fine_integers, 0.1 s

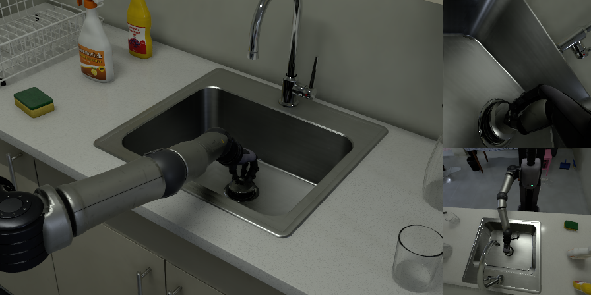R 724 -146 783, 9 -1 -100, 99 -12 9, 13, tips 13 25 105, 17 50 106, 3 52 105, -10 45 102. Camera -307 -808 1716, 67 47 -57, 59 -81 3
72446,-14559,78312,22996,20408,906,1305,1272,2506,10461,1719,4992,10641,299,5151,10473,-1040,4465,10245

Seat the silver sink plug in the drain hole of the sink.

72316,-14647,77194,22998,20393,890,29,1478,4101,9958,1658,3764,10218,356,4798,10372,-1041,4460,10246
